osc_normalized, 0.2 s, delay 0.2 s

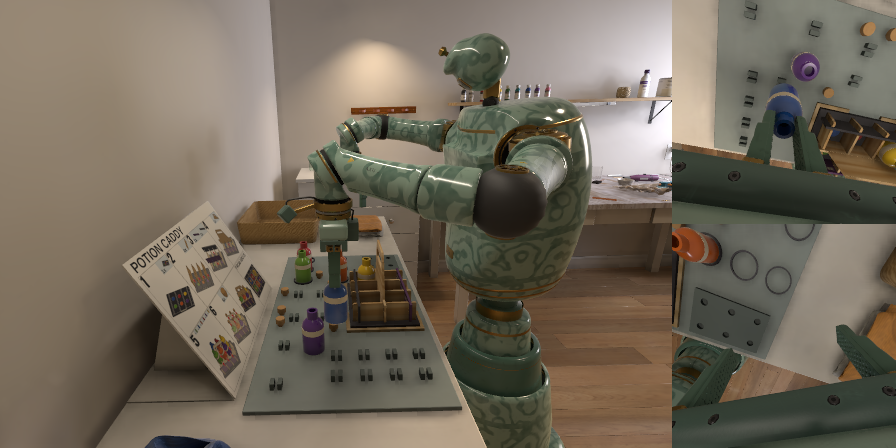R 414 -214 205, 0 0 -100, 57 -82 0, 110. L 472 316 185, 1 0 -100, -1 -100 0, 21. Base. Camera 470 970 496, -1 -95 -30, -100 1 -3

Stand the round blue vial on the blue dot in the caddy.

[0.000, 0.000, 0.000, 0.000, 0.000, 0.000, -1.00, -0.142, -0.274, 0.004, 0.000, 0.000, 0.000, 1.00, 0.000, 0.000, 0.000]
